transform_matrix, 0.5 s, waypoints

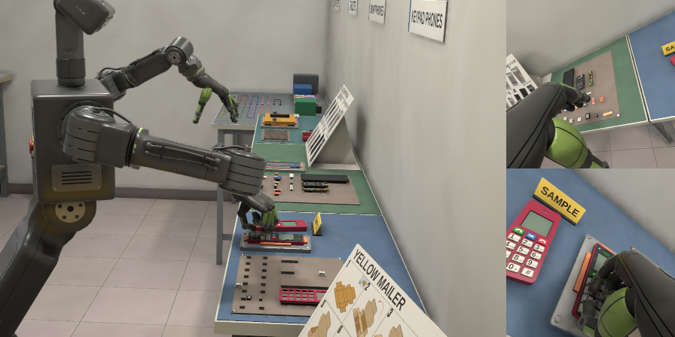R 474 -32 906, 1 2 -100, 91 -42 0, 5, tips 18 33 106, 18 61 108, 7 44 70, -10 41 61, -22 40 56. L 448 306 1144, 0 0 -100, -100 0 0, 96, tips 15 12 123, 21 -106 124, 4 -106 125, -13 -107 122, -28 -104 102. Base. Camera -83 -1639 1505, 31 92 -24, 95 -31 3
right matrix: 0.418 0.909 0.007 0.474 0.908 -0.418 0.022 -0.032 0.022 -0.003 -1.000 0.906; gripper: 0.005; thumb: 0.018 0.033 0.106; index: 0.018 0.061 0.108; middle: 0.007 0.044 0.070; ring: -0.010 0.041 0.061; little: -0.022 0.040 0.056
left matrix: 0.000 -1.000 -0.002 0.448 -1.000 0.000 0.001 0.306 -0.001 0.002 -1.000 1.144; gripper: 0.096; thumb: 0.015 0.012 0.123; index: 0.021 -0.106 0.124; middle: 0.004 -0.106 0.125; ring: -0.013 -0.107 0.122; little: -0.028 -0.104 0.102
base: 0.000 0.000 0.000

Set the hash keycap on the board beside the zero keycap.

right matrix: 0.409 0.912 0.008 0.475 0.912 -0.409 0.029 -0.033 0.029 -0.005 -1.000 0.918; middle: 0.006 0.043 0.075; ring: -0.010 0.041 0.066; little: -0.022 0.040 0.059
left matrix: 0.000 -1.000 -0.001 0.448 -1.000 0.000 0.001 0.306 -0.001 0.001 -1.000 1.144
